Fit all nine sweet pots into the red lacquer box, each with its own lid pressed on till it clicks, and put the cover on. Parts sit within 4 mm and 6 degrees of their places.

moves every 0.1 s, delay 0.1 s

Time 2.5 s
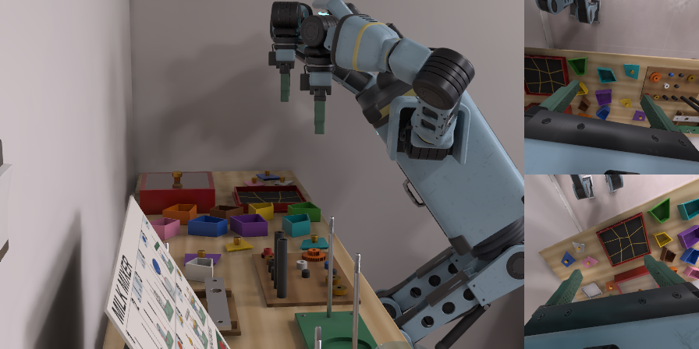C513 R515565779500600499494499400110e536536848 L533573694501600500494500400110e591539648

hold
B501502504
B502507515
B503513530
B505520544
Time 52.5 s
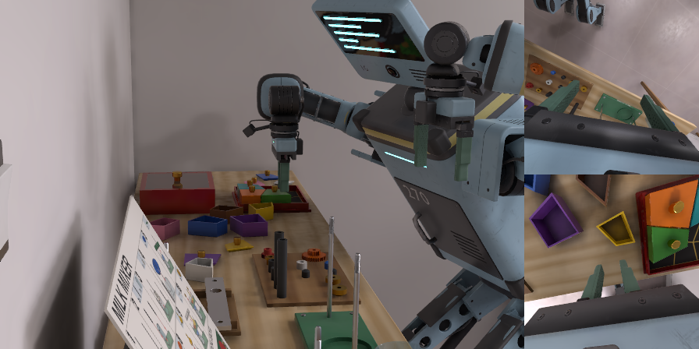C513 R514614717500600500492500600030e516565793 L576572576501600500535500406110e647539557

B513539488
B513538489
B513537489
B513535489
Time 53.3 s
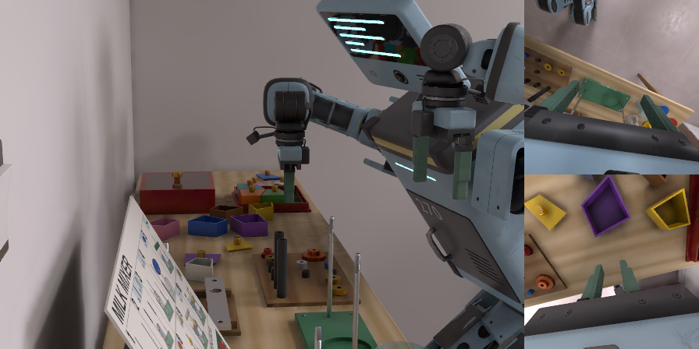C513 R516614692500600500498500600030e523565767 L569573548501600500529500404110e639539523

B508524492
B507521494
B506518495
B505514496
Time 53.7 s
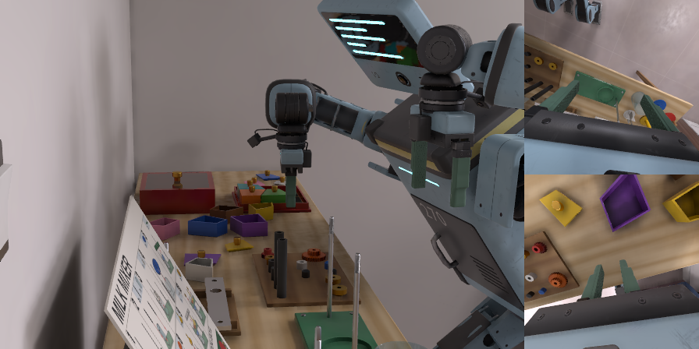C513 R517614683500600500501500600030e525565759 L566573538501600500527500404110e636539513

B504511497
B502507498
hold
hold
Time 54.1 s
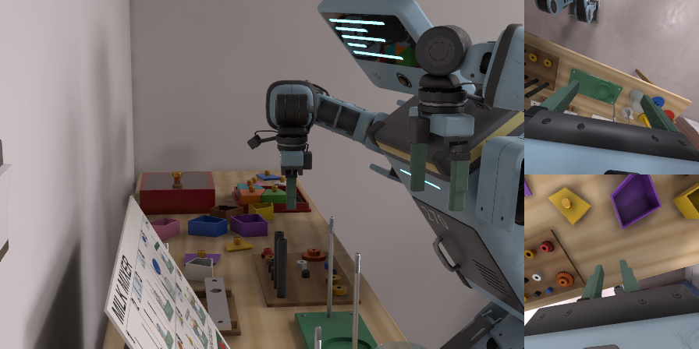C513 R517614680500600500502500600030e526565757 L565573535501600500527500404110e635539509

hold
hold
hold
hold
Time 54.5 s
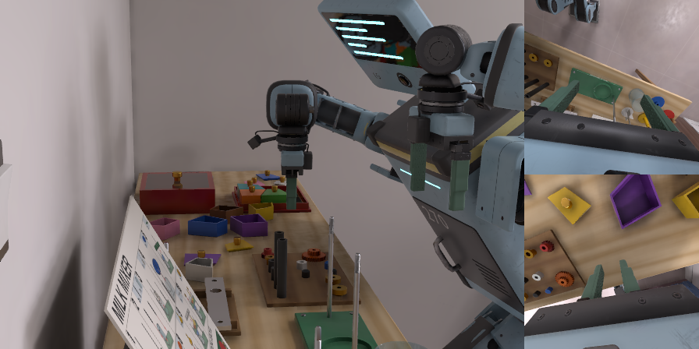C513 R517614681500600500501500600030e526565757 L566573535501600500527500404110e635539510

hold
R500500504500498500500
R500500511500495500500
R501500527500489500500
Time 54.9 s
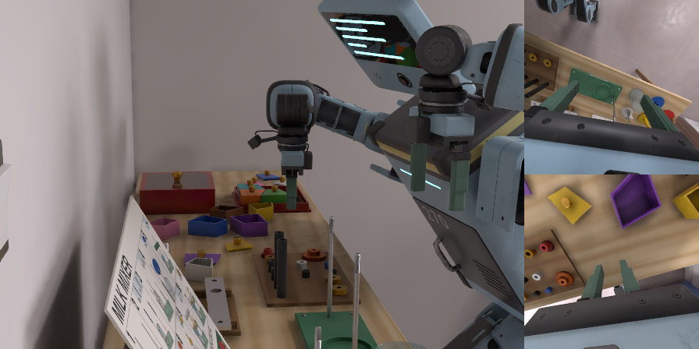C513 R517614683500600500498500600030e527566759 L566573535501600500527500404110e635539510

R501500543500482500500
R501500556500475500500
R501500564500472500500
R501500567500470500500
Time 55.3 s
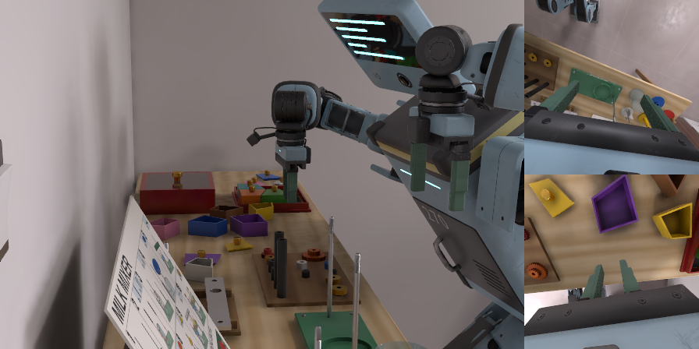C513 R516614705500600499465500594030e546575774 L566573535501600500527500404110e635539510

R502500568501470500500
R501500567501470500500
R501500566500471500500
R501500566500471500500
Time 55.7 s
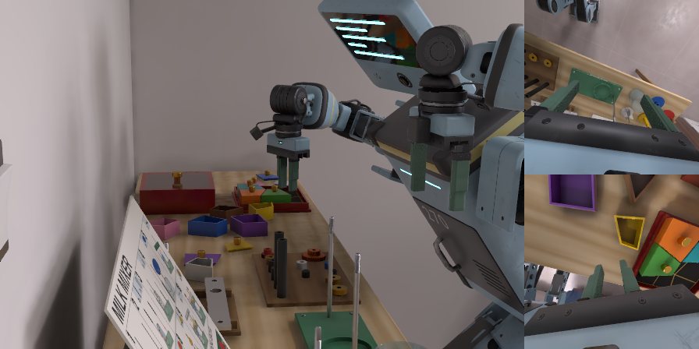C513 R516614731500600499432500574030e570584783 L566573535501600500527500404110e635539510

R501501565501471500500
R500501565501471500500
R500500565501471500500e528493500 Le499500500
R500500566500471500500e525481500 Le499500500
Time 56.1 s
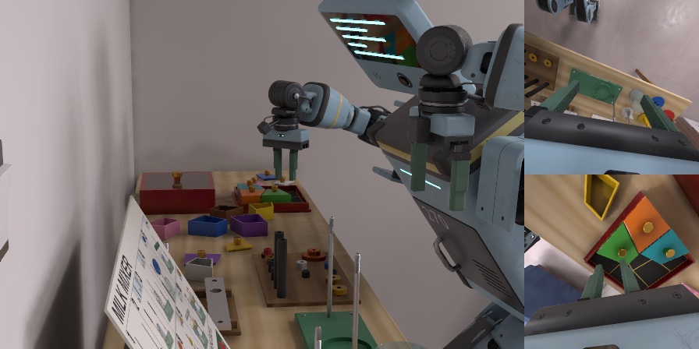C513 R516615759500600499408501539030e585585784 L566573535501600500527500404110e635539509

R500500568500470500500e519474499
R500501569500469501500e513471498
R500501569501469501500e502479499
R499504567501470501500
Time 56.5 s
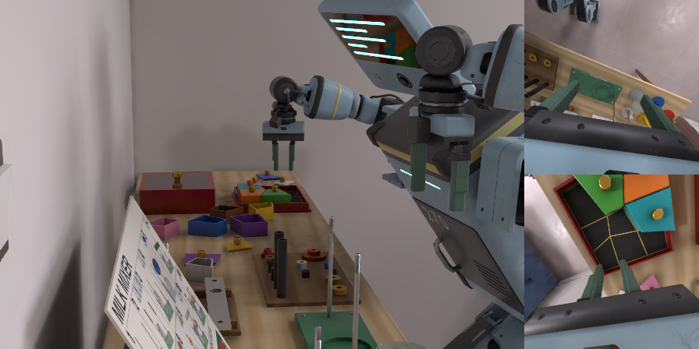C513 R516614792501600499400500490030e590575784 L566572535500600500527500404110e635539509

R498509564501472501500
R499513553501477500500
R499514538501483500500
R498510522501490501500
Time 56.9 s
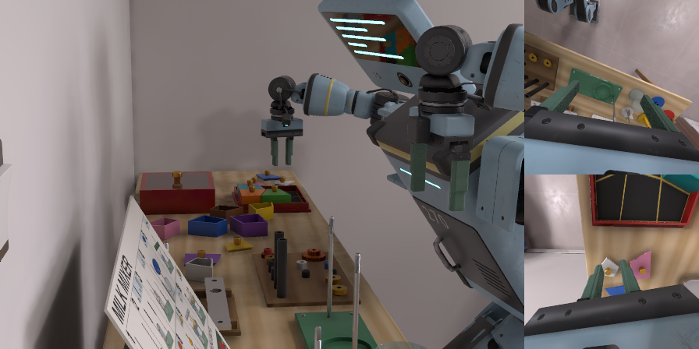C513 R516619814500600499410500457030e585574784 L566573535501600500527500404110e635539509

R498505509
R498502502501499500500
hold
R499500500500500500500
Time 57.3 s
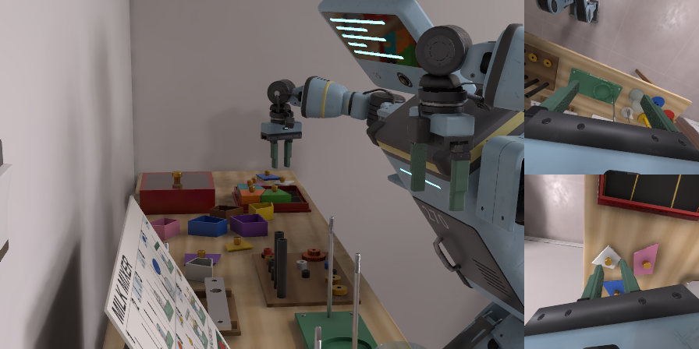C513 R515620817500600500411500454030e584575784 L566573535501600500527500404110e635539509

hold
hold
R501506501
R503511503
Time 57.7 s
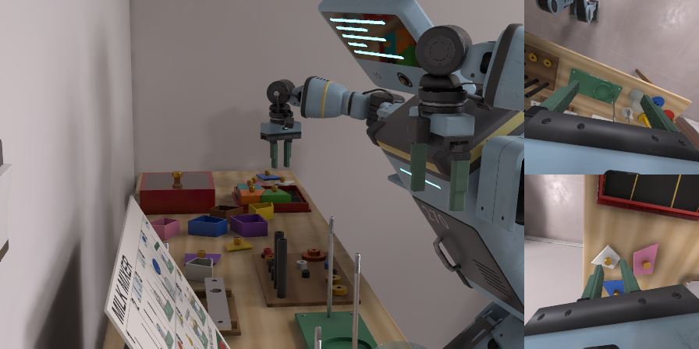C513 R515622817500600500411500454030e584575784 L566573535501600500527500404110e635539509

R504513505
R504514505e503506500
R503514503e503506500
R501514501
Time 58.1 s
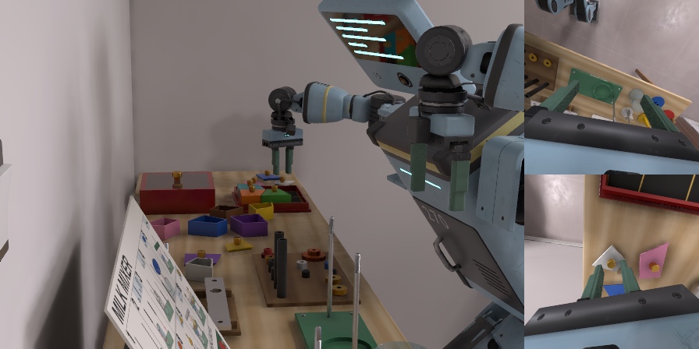C513 R517628819500600500411500454030e585576784 L566573535501600500527500404110e635539509

R500512500
R500509499
R500506500
R500504500
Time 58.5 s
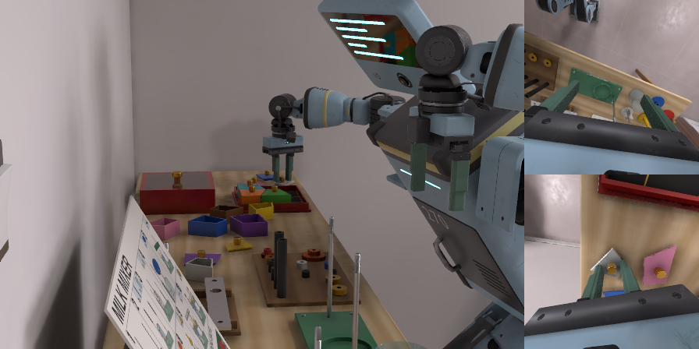C513 R517631819500600500411500454030e585576784 L566573535501600500527500404110e635539509

hold
hold
R500500500500500500470
hold
hold
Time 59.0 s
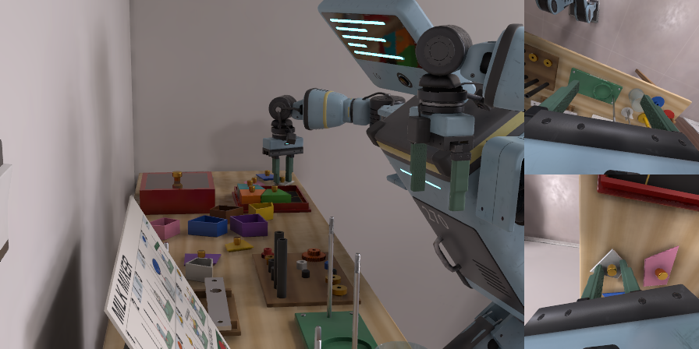C513 R517632819500600500411500454022e585576784 L566573535501600500527500404110e635539509

hold
hold
hold
R500496500
R499490497500501500500
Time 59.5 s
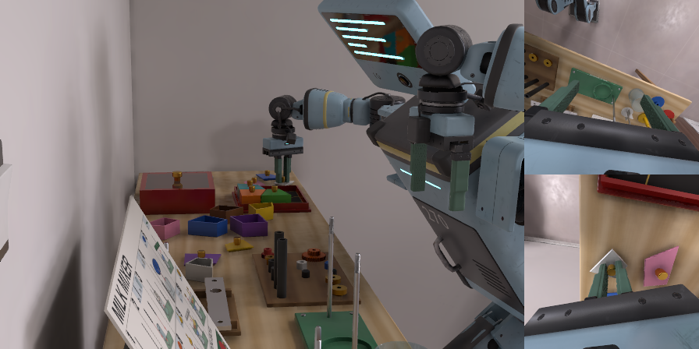C513 R517630819500600500411500454015e585576784 L566573535501600500527500404110e635539509

R497477486500503500500
R493466472500506500500
R490462456500509500500e502497500
R487465443500512500500e500500500
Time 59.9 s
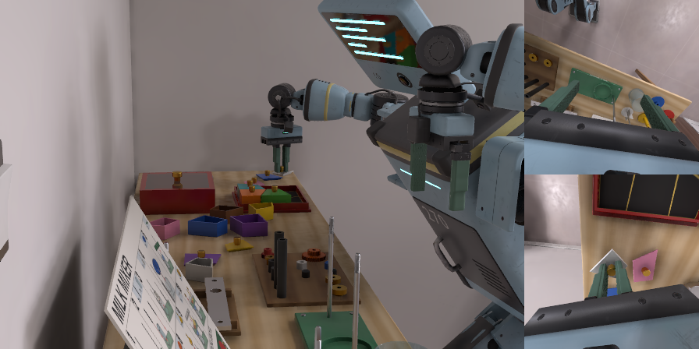C513 R514616804500600501407500464015e587575784 L566572535501600500527500404110e635539509

R486476436499513500500e496499500
R485489434499514499500e491500500
R484497433499514499500e486504501
R484500432499514500500
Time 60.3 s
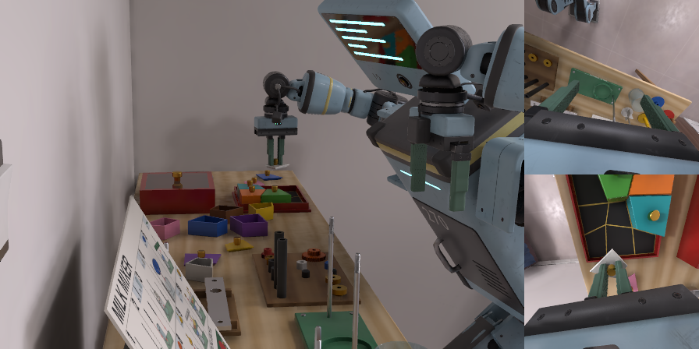C513 R509612779500600501402500481015e583575784 L566572535501600500527500404110e635539510

R484500433499515500500
R485501433499515500500
R484501433499514500500
R485501433499514500500
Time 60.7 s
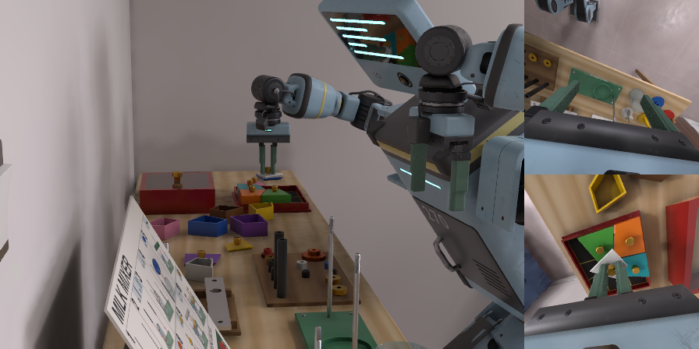C513 R503612747500600500400500505015e570576783 L566573535501600500527500404110e635539509

R485500433499514500500
R485500433500514500500
R484500434500515500500
R484500434500515500500e442509472
